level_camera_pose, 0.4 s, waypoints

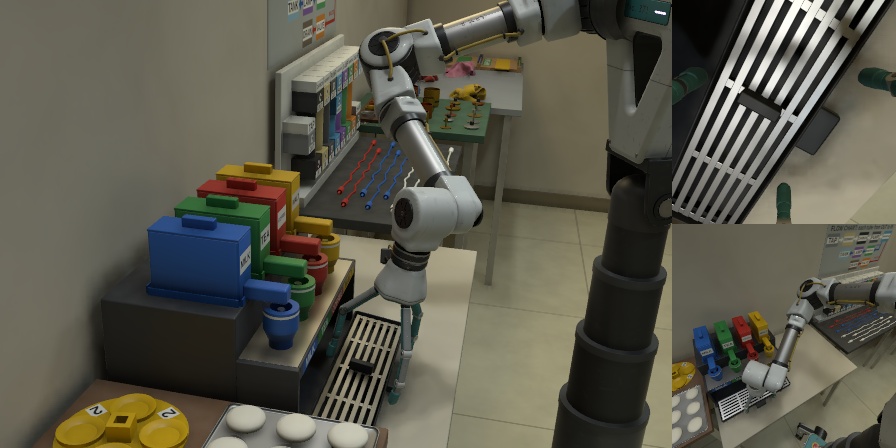R 93 703 1104, -19 98 4, 95 19 -23, 147, tips 0 -81 200, 69 39 200, -69 40 200. Base. Camera 742, 1 37 93, 100 -3 0
R523676526481598504595519477147t500500500i500500500m500500500 B500500500

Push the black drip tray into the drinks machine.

R530669525482598504595519477147t500501500
